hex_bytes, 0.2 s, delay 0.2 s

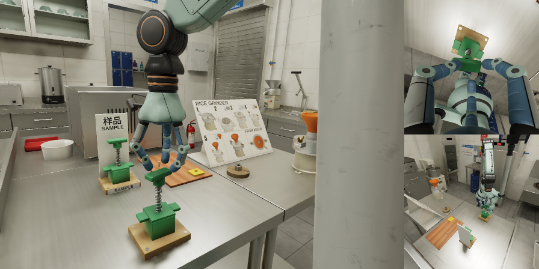R -77 176 441, 0 100 -1, 88 1 48, 42, tips 0 -29 147, 26 14 147, -25 15 147. Base. Camera 356, 1 24 97, 100 -4 0

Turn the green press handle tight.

8077DF8087F77FC267B3E800800800800800800800800800800800800
